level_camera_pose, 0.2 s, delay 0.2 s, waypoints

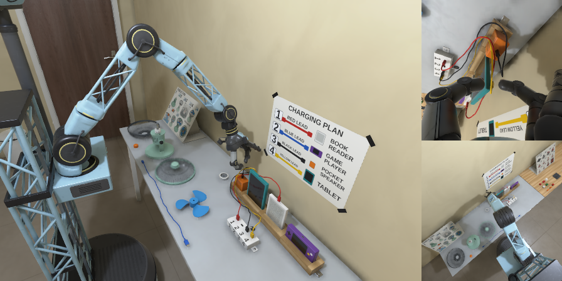R 182 742 1007, 37 91 -17, 55 -7 83, 26, tips 0 -26 158, 30 125 157, 0 23 160, -30 125 157. Base. Camera 940, 1 52 86, 100 -2 0
R545685502537591483555493583026t500500500i500500500m500500500r500500500 B500500500

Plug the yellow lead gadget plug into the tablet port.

R549693500537591483555493583026i500500501m500501500r500500501
